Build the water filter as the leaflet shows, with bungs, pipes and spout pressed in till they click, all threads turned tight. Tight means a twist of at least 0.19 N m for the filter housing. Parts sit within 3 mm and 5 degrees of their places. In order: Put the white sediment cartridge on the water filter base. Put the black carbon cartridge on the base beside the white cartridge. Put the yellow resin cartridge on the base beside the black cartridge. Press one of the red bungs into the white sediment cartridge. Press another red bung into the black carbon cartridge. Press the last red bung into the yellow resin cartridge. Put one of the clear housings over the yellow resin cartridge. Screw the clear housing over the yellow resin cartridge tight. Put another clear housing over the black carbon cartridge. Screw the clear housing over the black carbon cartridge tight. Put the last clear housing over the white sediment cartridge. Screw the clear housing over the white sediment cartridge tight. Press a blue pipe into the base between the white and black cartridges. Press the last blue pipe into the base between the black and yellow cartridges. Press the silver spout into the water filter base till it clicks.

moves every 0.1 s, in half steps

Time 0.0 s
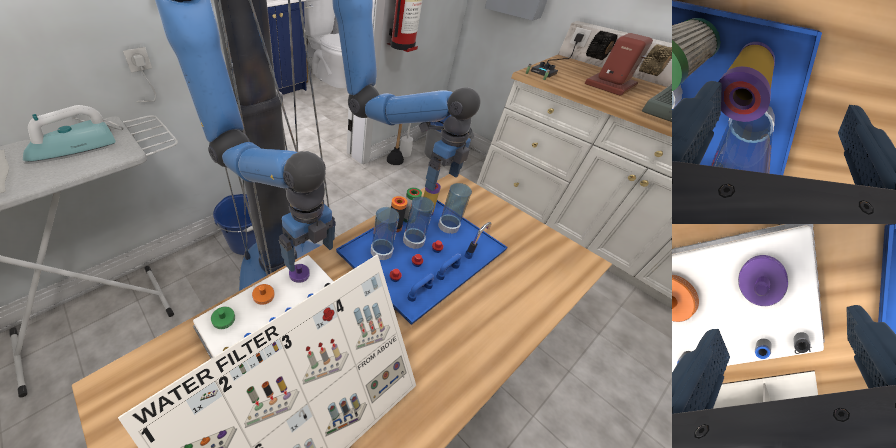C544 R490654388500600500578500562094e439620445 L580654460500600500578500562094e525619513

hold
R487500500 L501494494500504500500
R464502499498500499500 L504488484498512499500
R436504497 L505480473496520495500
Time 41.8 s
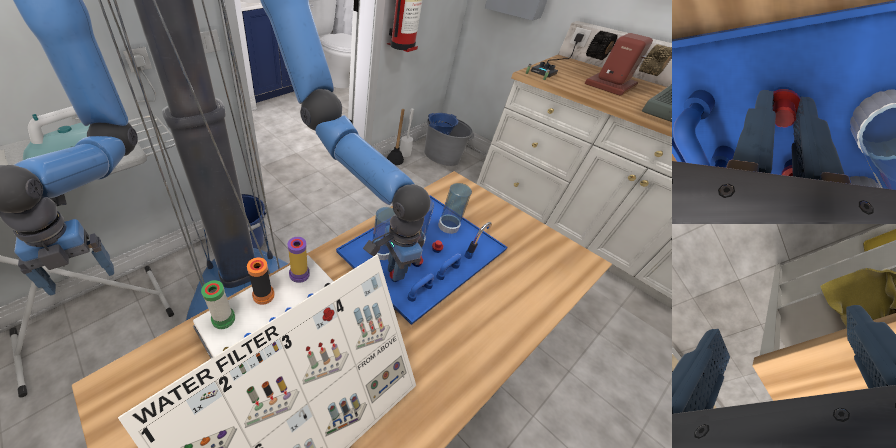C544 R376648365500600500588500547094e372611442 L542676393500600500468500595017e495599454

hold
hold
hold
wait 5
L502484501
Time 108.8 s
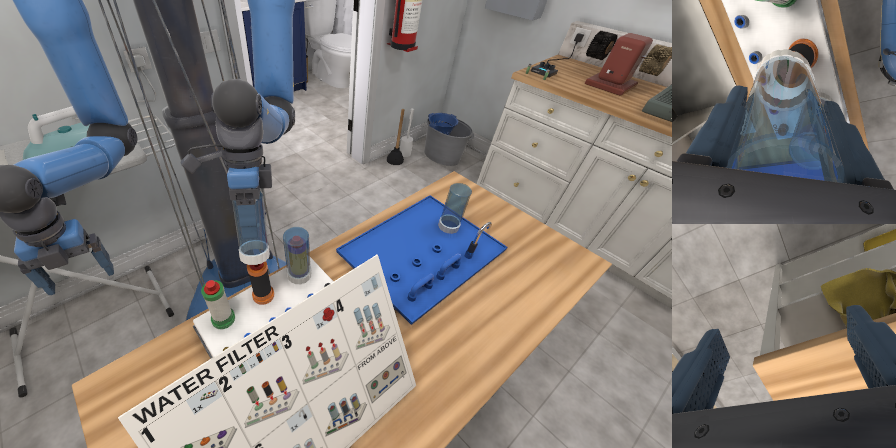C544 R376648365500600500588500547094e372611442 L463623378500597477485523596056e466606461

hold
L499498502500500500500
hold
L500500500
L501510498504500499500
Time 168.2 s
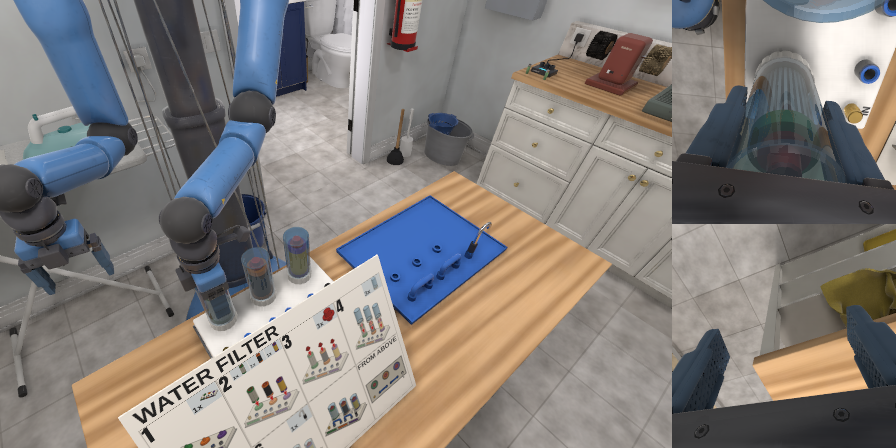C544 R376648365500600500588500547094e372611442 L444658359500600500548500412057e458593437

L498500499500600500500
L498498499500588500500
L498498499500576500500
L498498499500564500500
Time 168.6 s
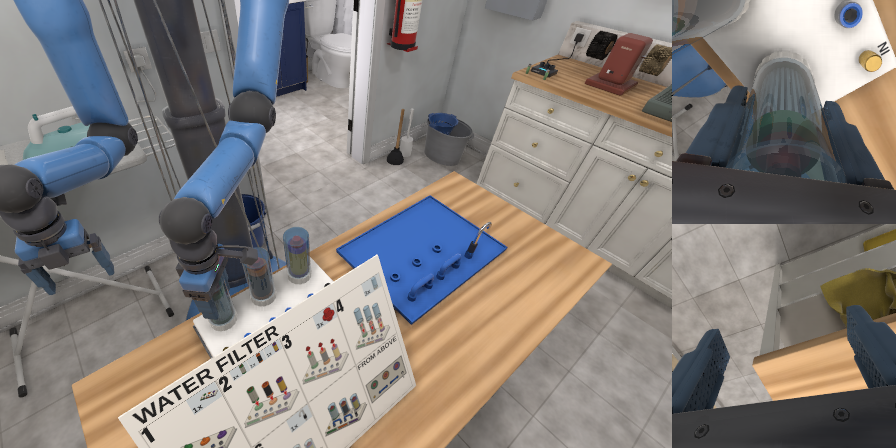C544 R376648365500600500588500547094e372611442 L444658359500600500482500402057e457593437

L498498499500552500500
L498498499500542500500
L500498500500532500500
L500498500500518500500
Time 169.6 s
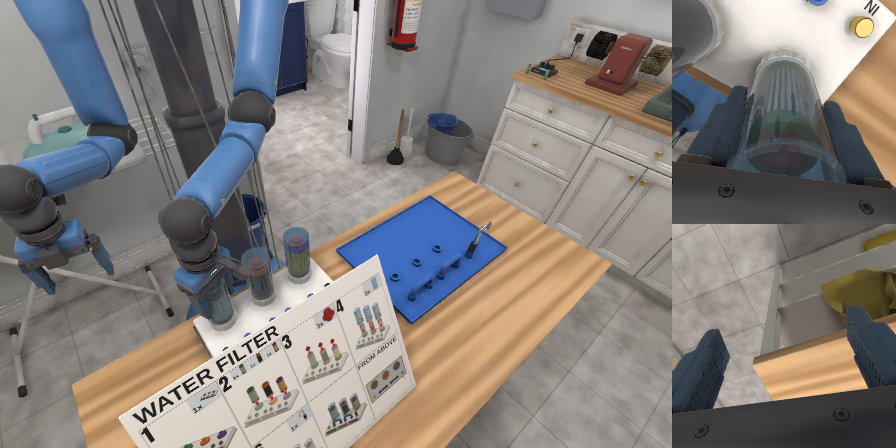C544 R376648365500600500588500547094e372611442 L443658359500600500452500412057e457593437

hold
hold
hold
hold
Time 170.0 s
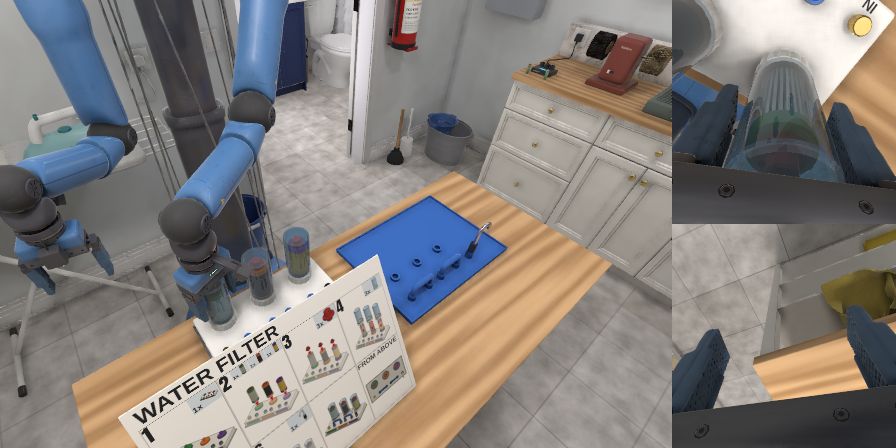C544 R376648365500600500588500547094e372611442 L443658359500600500450500414070e457593437

L499480502
L499456502
L500446500
L500446500
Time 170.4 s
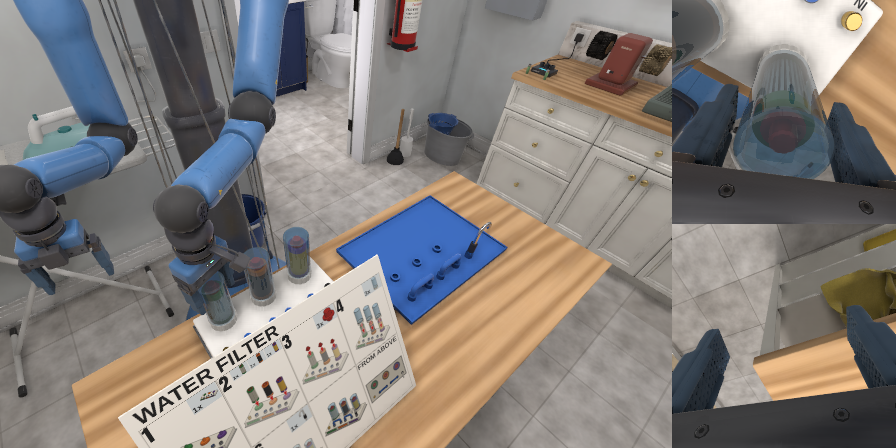C544 R376648365500600500588500547094e372611442 L443650359500600500450500414070e457593438

L500446500500494500500
L502442501500488500500
L508426503493484502500
L513410506486480504500
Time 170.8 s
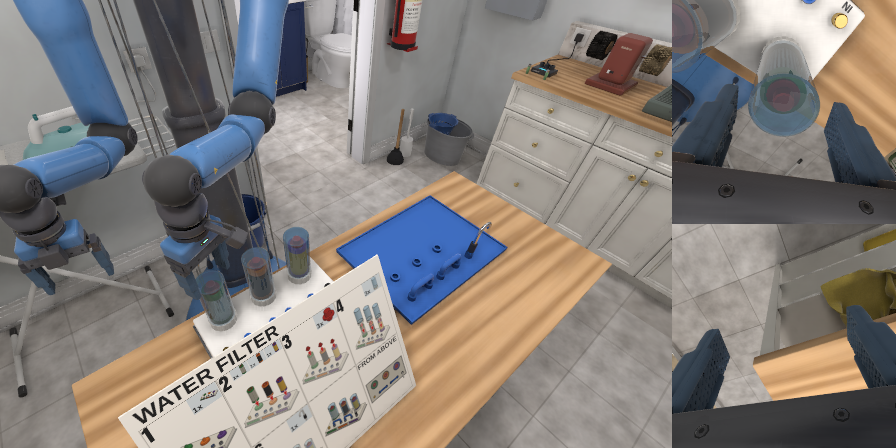C544 R376648365500600500588500547094e372611442 L444636359499600497457497410070e458594438

L523408512479478506500
L539414517475478506460
L560434529475476504500
L576458536478476503500
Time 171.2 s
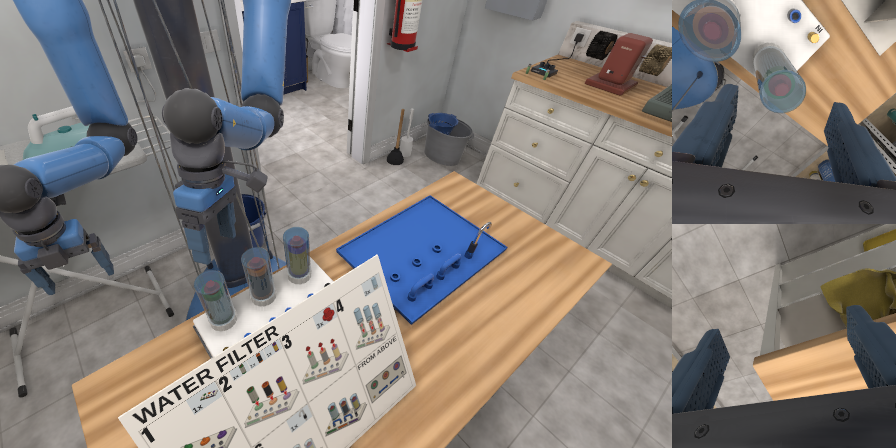C544 R376648365500600500588500547094e372611442 L453618363497598479473479406070e462599445

L583490536489478502500
L580514533498480499500
L561522525503484499500
L544522519504488499500
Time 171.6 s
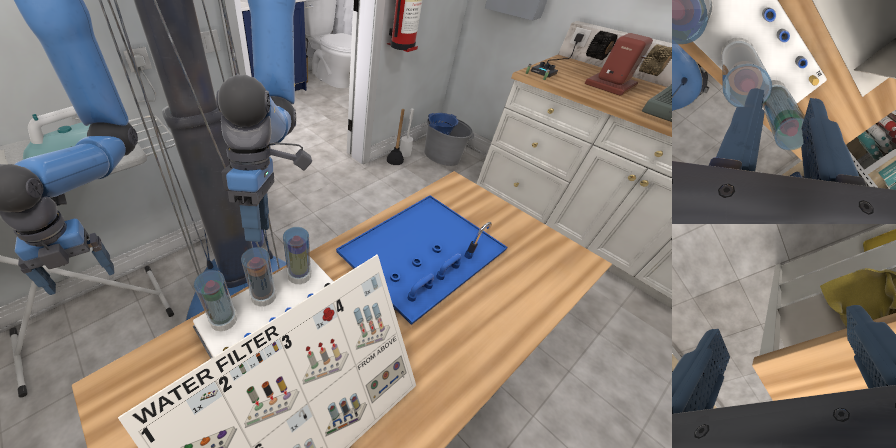C544 R376648365500600500588500547094e372611442 L469618370500597474488474404030e468603454

L548528520508486501500
L561536525511484499500
L578542526515480501500
L588548527518476502500
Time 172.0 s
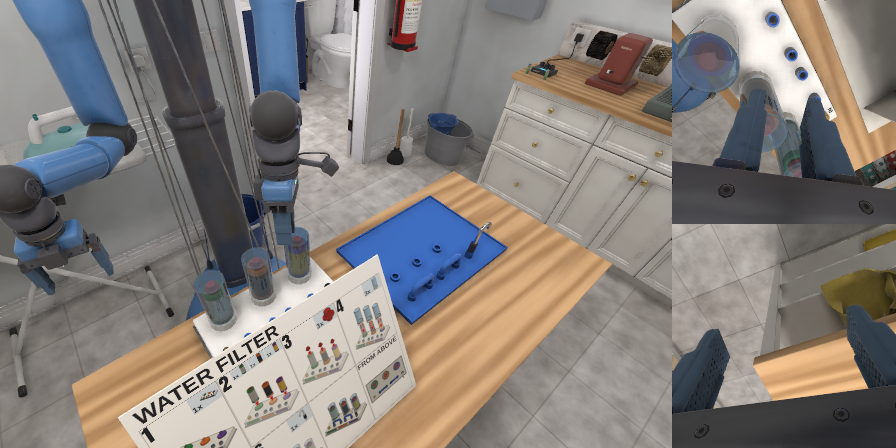C544 R376648365500600500588500547094e372611442 L483626375502598482500482402030e472604456

L593550525520474504500
L594550521520476504500
L594548517518476504500
L592548514514476503500
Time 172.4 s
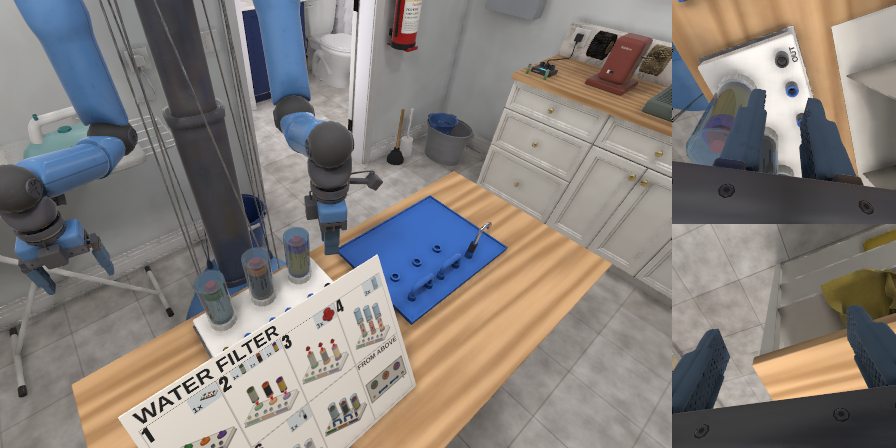C544 R376648365500600500588500547094e372611442 L504638380500600497520498402030e479603454

L594548510508476501500
L594548510503476499500
L594548509499476497500
L595548505498476499500
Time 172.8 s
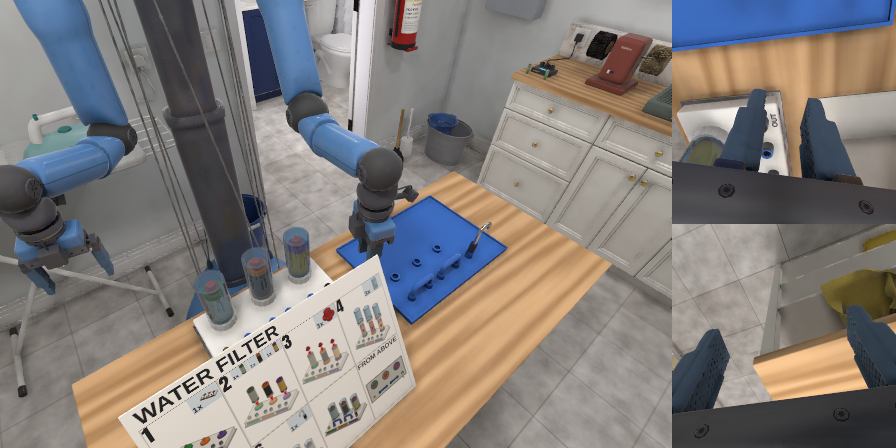C544 R376648365500600500588500547094e372611442 L525649382500600501538501407030e488600452

L594548502500476500500
L595548500501476498500
L592546497499478497500
L585540499499478497500
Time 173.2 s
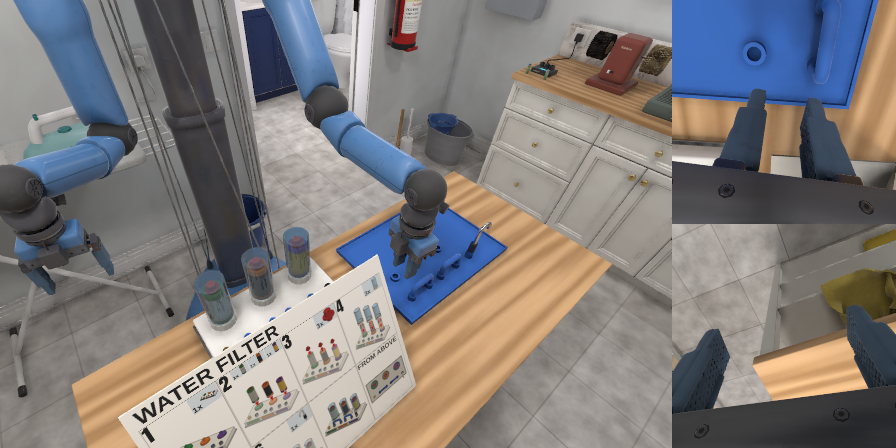C544 R376648365500600500588500547094e372611442 L546660383499600502554502416030e500592446

L566530499499482497500
L543520498499490497500
L522510499501496498500
hold
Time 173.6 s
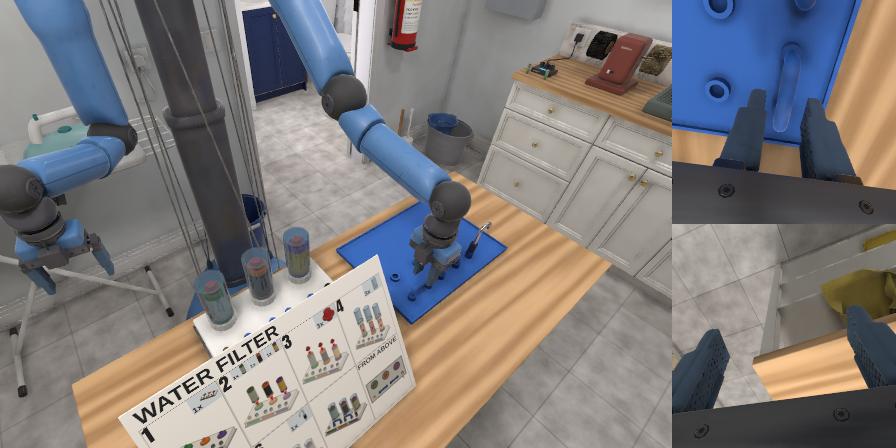C544 R376648365500600500588500547094e372611442 L557665383499600502562502421030e508585441

hold
hold
L498512499496500499500
L498526499
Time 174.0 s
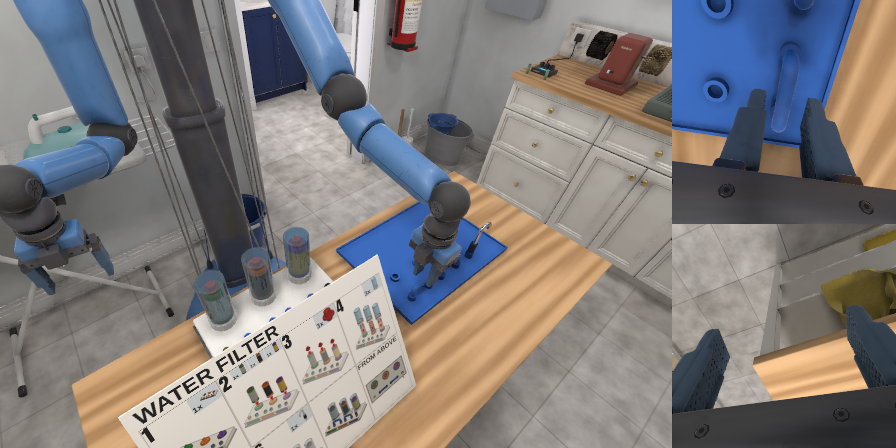C544 R376648365500600500588500547094e372611442 L556666383500600501562501421030e508585442

L498528499498500499500
L501522498499500497470
L500514500
hold
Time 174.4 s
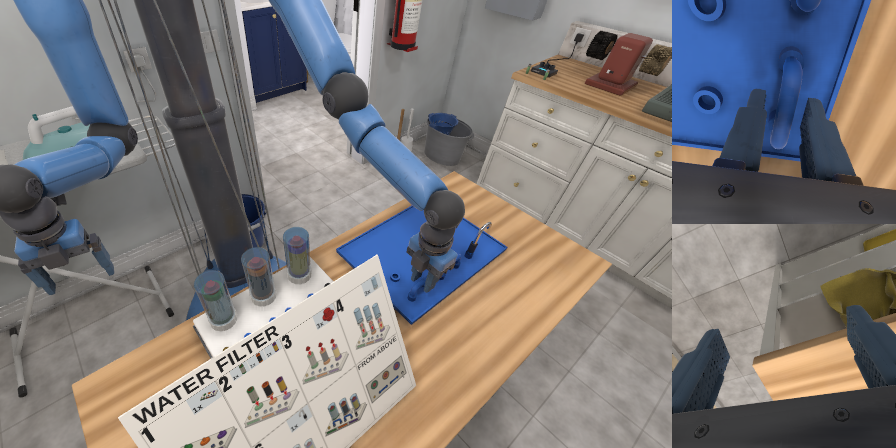C544 R376648365500600500588500547094e372611442 L556671383501600500562499421030e508584440

hold
hold
hold
L500500500
hold
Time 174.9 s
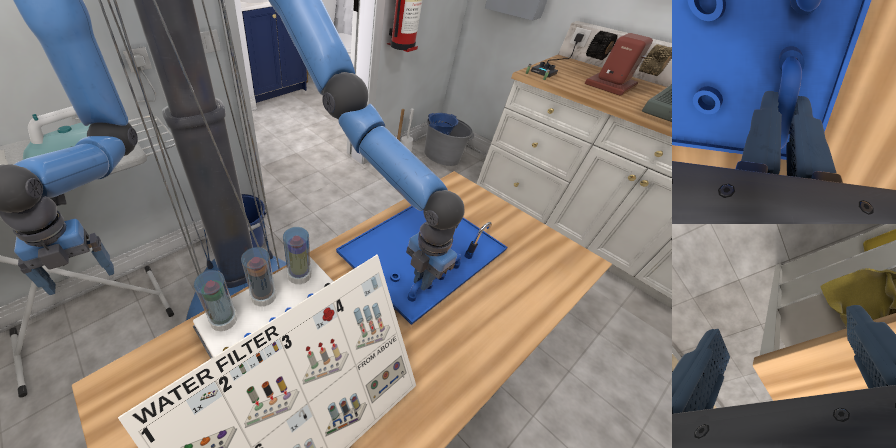C544 R376648365500600500588500547094e372611442 L556671383501600500562499421012e508584440

hold
L500482500
L498466499
L489462501
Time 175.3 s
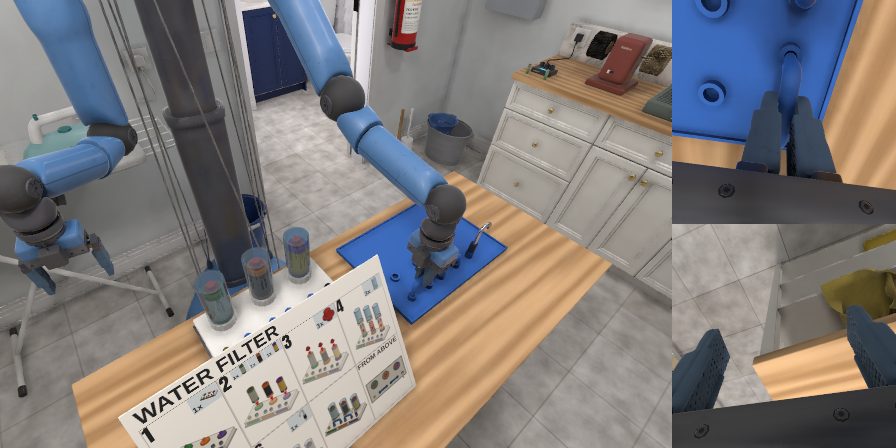C544 R376648365500600500588500547094e372611442 L556667382501600500562499421012e507586442

L475464500
L444472496
L416480493
L401486492499500502500
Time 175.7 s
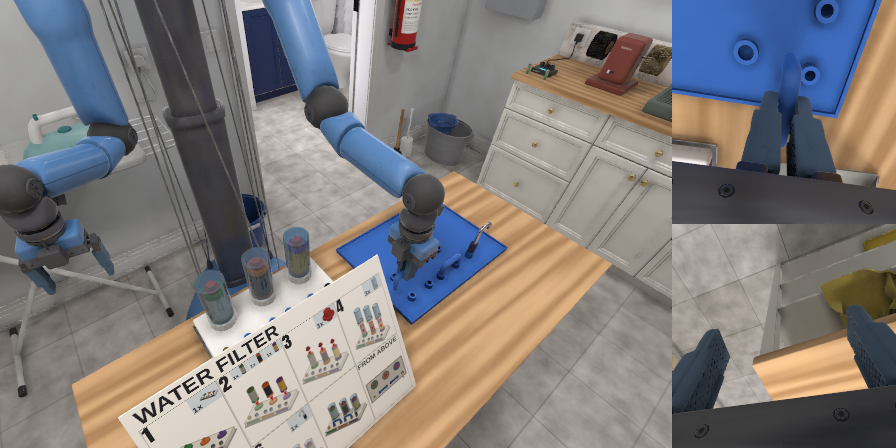C544 R376648365500600500588500547094e372611442 L542661381501600500562499421012e498594447

L395490492
L394494490
L393494485
L396492478
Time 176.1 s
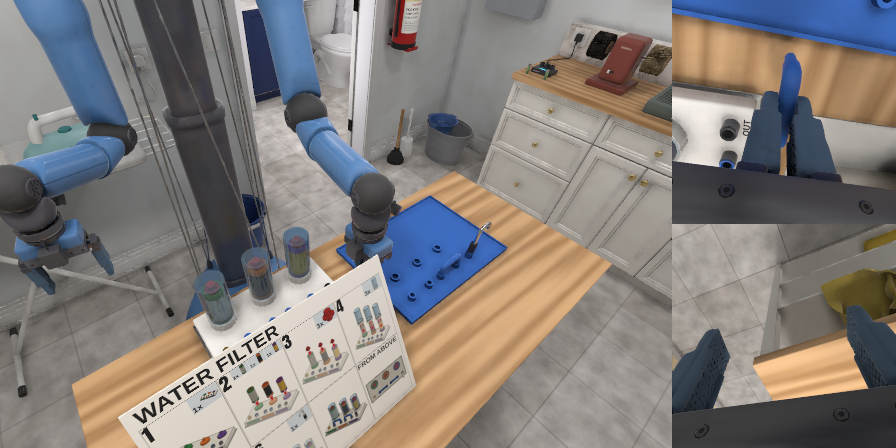C544 R376648365500600500588500547094e372611442 L518659379501600499562499421012e486600452

L400492472
L400492466501498503500
L401494460
L406492454
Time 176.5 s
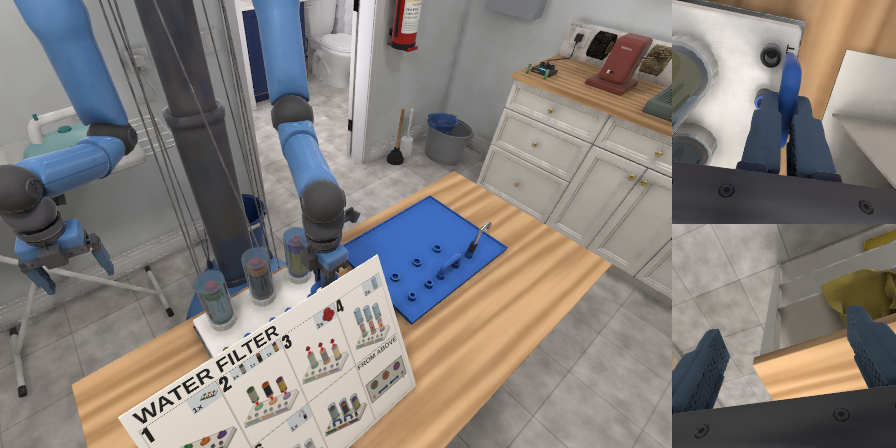C544 R376648365500600500588500547094e372611442 L496658371500600500562500422012e478600449

L408492448
L411490445
L414492443
L415496444
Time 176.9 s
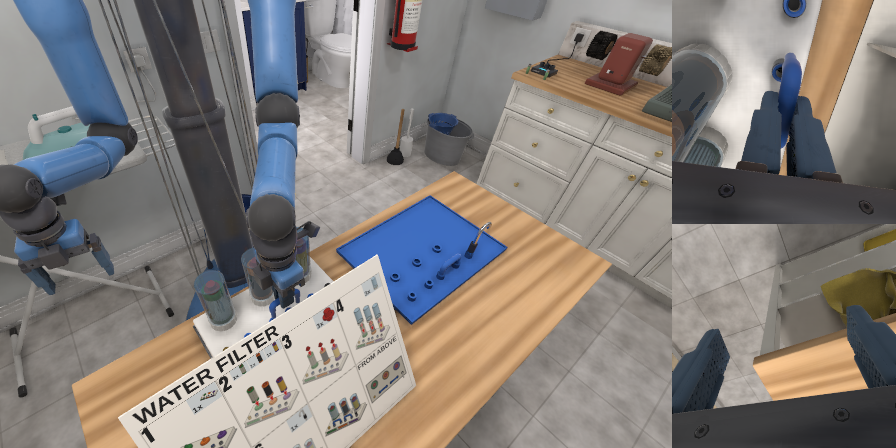C544 R376648365500600500588500547094e372611442 L476656358500600500562500422012e471595439

L422502449
L445512463
L471520480
L489514494
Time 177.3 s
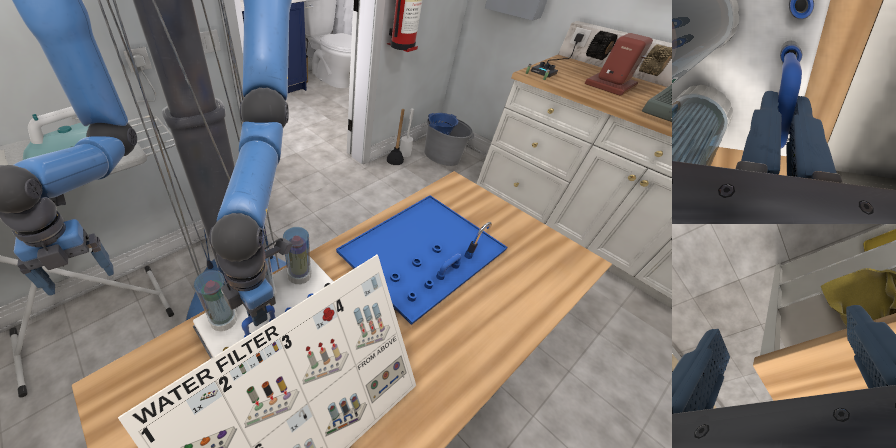C544 R376648365500600500588500547094e372611442 L465659351500600500562500422012e466588430

L498504499
hold
hold
L502502501
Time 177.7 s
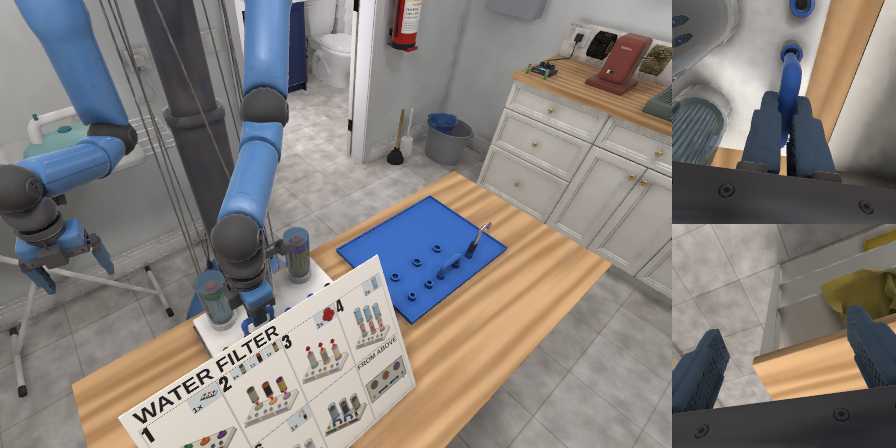C544 R376648365500600500588500547094e372611442 L465659351500600500562500422012e466588430

L502506501498500499500
L502512501
L502520501
L502522501
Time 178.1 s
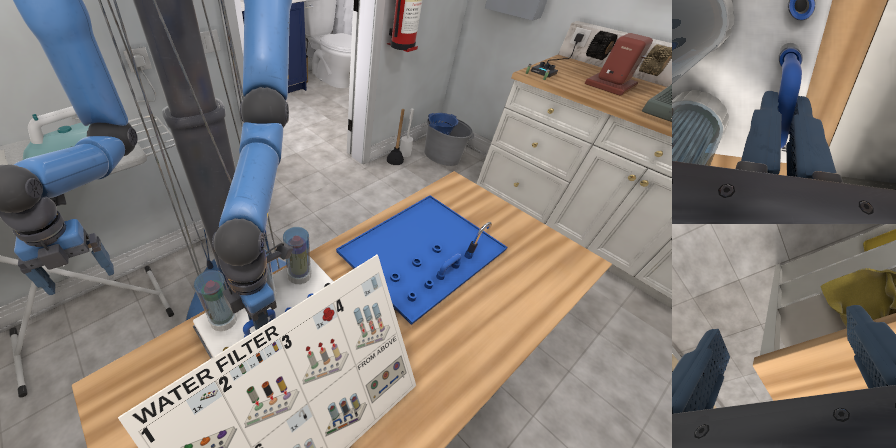C544 R376648365500600500588500547094e372611442 L466662351500600499562499422012e466588430

L500522500
L500522500
L500522500
L501530503
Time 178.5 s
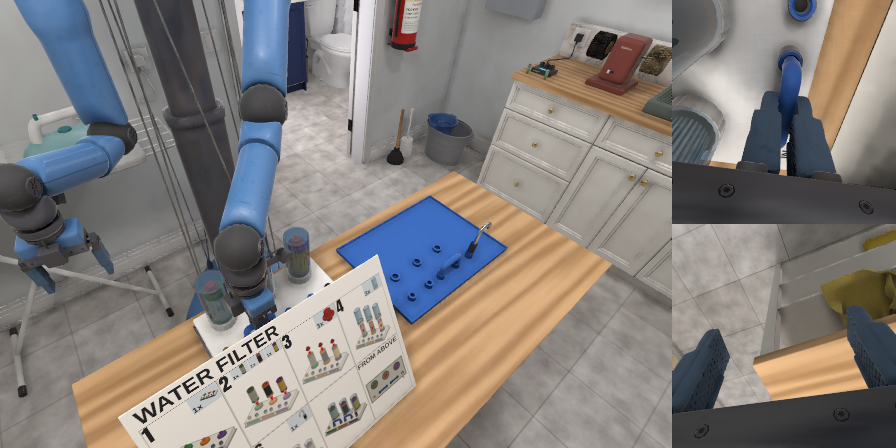C544 R376648365500600500588500547094e372611442 L466665351501600499562499422012e466586428

L501536503
L501538503
hold
hold
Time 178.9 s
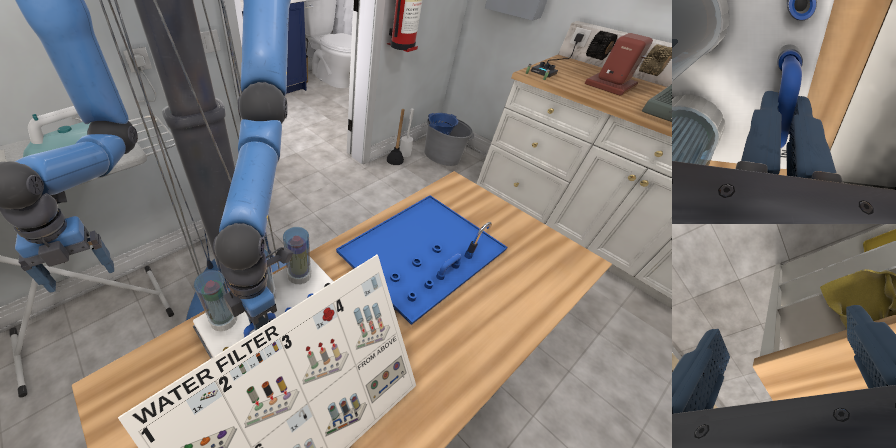C544 R376647366500600499588500547094e372611442 L466665351501600498562498422012e466585427

L501544504
L501546504
L501548503
hold
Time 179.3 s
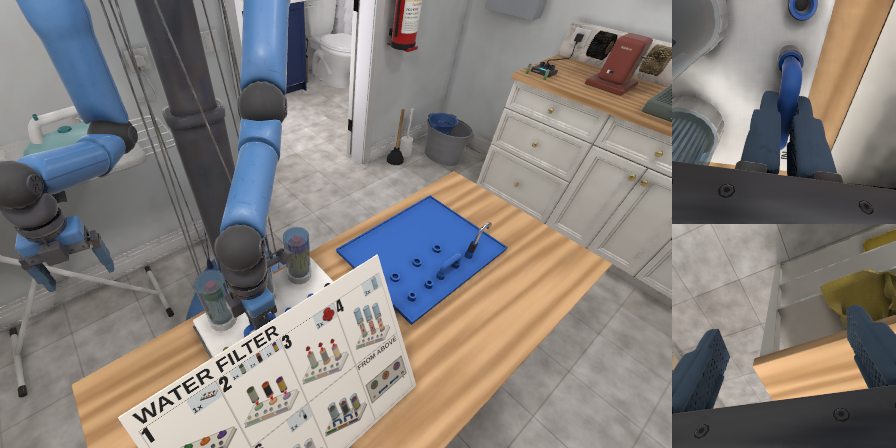C544 R376647366500600499588500547094e372611442 L465666351501600498562498422012e466585427

hold
L503542505
hold
hold
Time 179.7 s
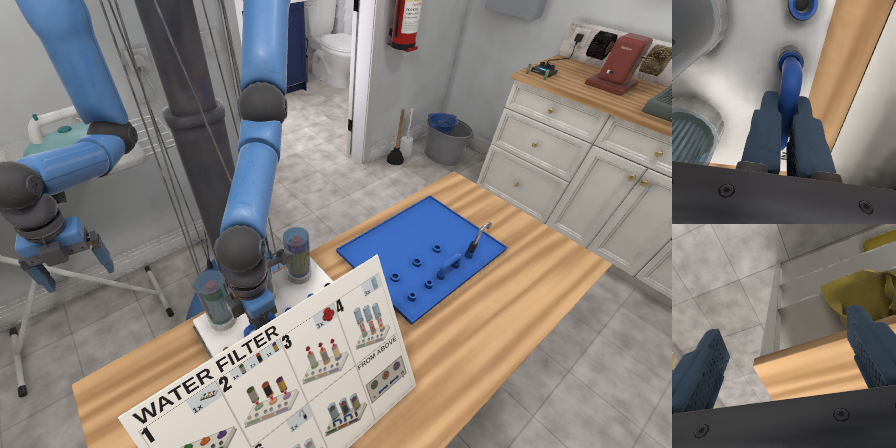C544 R376647366500600499588500547094e372611442 L465666351500600498562498422012e466585427

L501530503
L501518503
L501504503
L501494503
